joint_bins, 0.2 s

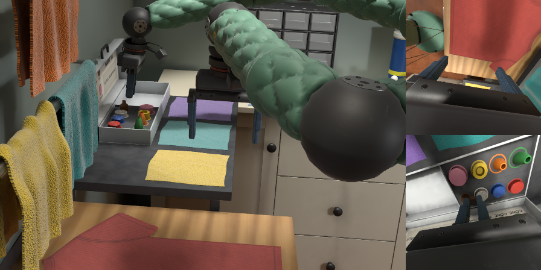R joints 99 50 -114 74 99 -69 22, 936 -498 107, 10 1 -100, 0 100 1, 17. L joints 99 50 -92 125 97 -90 -15, 620 160 252, 0 0 -100, 100 0 0, 110. Torso joints 679. Base. Camera 562 1331 708, 8 -93 -37, -99 -10 4

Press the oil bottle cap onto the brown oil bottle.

125 125 128 116 131 128 119 0 128 128 128 128 128 128 128 255 128 128 128 128
